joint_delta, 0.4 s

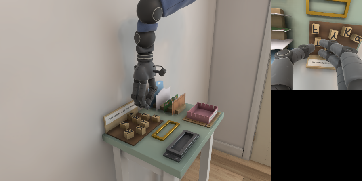R joints 119 25 -120 110 -64 18 73, 719 -70 75, 1 1 -100, -17 99 1, 9, tips 0 -16 173, 15 15 176, -15 15 176. Torso joints 572. Camera 215 443 409, 69 -63 -36, -69 -72 -5

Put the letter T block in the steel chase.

R495495499490495508508515t500492503i500508502m500508502
